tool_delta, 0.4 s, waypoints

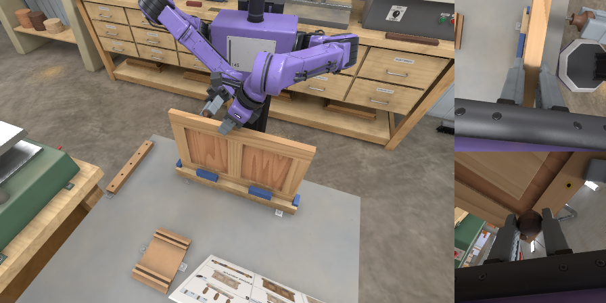R -66 492 562, -37 -1 -93, 65 -71 -26, 32. L -8 442 449, -44 88 17, 36 0 93, 20. Base. Camera 752, 0 78 63, 100 1 0

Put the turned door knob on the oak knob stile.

R508531507499501385490 L500500500500500500481
